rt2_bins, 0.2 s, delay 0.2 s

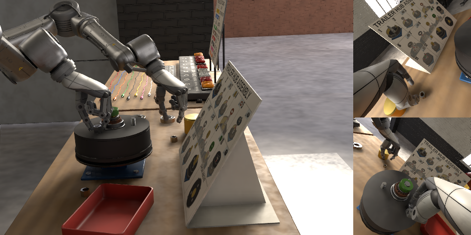R 563 -45 140, 0 -1 -100, 100 10 0, 4, tips 16 37 133, 17 67 135, 7 48 73, -11 43 65. L 749 187 79, 0 -1 -100, -87 49 0, 17, tips 15 -27 134, 16 -74 135, 7 -47 80, -11 -43 71. Base. Camera 789 -1104 487, -2 95 -30, 100 1 -4

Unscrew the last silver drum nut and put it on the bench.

0 128 128 128 128 128 133 244 128 120 130 128 136 130 128 128 129 128 128 129 128 128 128 128 128 128 214 128 128 128 128 128 128 128 128 128 128 128 128 128 128 128
